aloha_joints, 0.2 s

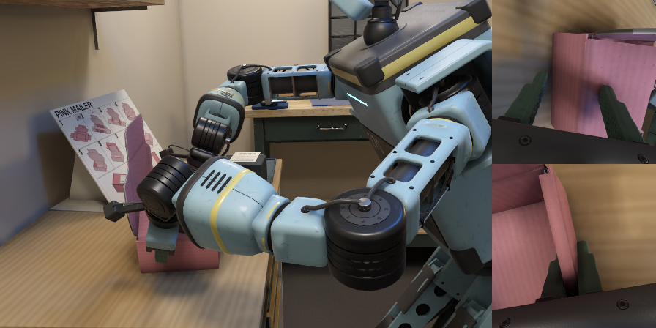R joints 118 26 -104 102 -114 73 -97, 547 -89 22, 35 -1 -94, -1 -100 0, 9. L joints 88 50 -61 96 -78 62 -152, 560 172 80, 15 -70 -69, -16 -71 69, 59. Torso joints 391. Base. Camera 435 1101 457, -3 -97 -25, -100 4 -4
[1.533, 0.877, -1.058, 1.673, -1.357, 1.074, -2.659, 0.53, 2.055, 0.453, -1.819, 1.789, -1.997, 1.271, -1.687, 0.08, 0.391, 0.000, 0.000, 0.000]

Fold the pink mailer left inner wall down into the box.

[1.614, 0.835, -1.134, 1.737, -1.529, 1.075, -2.488, 0.53, 2.051, 0.449, -1.819, 1.780, -1.989, 1.267, -1.696, 0.00, 0.390, 0.000, 0.000, 0.000]
